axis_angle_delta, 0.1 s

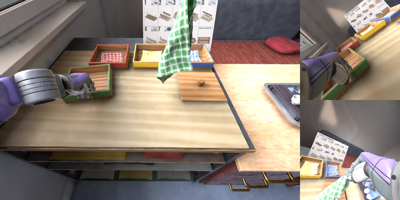R 570 -94 377, 21 -13 -97, 82 -52 25, 0, tips 17 44 124, 22 53 126, 5 43 123, -12 47 122. L 544 236 54, 17 0 -99, -99 1 -17, 2, tips 17 -42 123, 21 -60 125, 4 -58 124, -12 -58 120. Base. Head 0 50. Camera 196 0 435, 64 0 -77, 0 -100 0

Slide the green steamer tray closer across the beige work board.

right position: 0.0 0.0 0.0; thumb: 0.5 4.1 -2.6; index: -0.4 -2.9 -1.5; middle: 0.1 -0.9 -0.5; ring: 0.0 0.0 0.0
left position: 0.2 -2.7 0.0; rotation: 0.01 0.06 -1.00 0.2; gripper: 0.0; thumb: 0.0 -2.1 -1.0; index: -0.1 1.7 -0.7; middle: 0.0 0.4 -0.2; ring: 0.0 0.0 0.0
base: 0.0 0.0 0.0
head: -0.1 0.0
